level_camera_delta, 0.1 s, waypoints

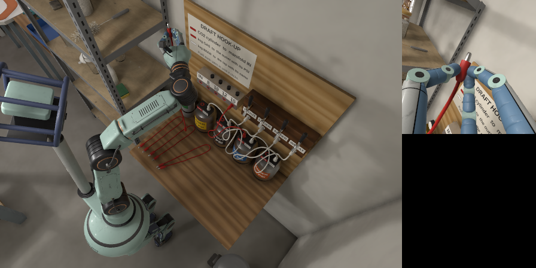R -100 621 765, -19 -9 98, 98 -1 19, 6, tips 0 -23 145, 6 1 148, -3 2 147. Base. Camera 1444, 0 87 49, 100 0 0

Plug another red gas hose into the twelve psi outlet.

R500500500500500500535t500529483i459479457m537479459 B500500500
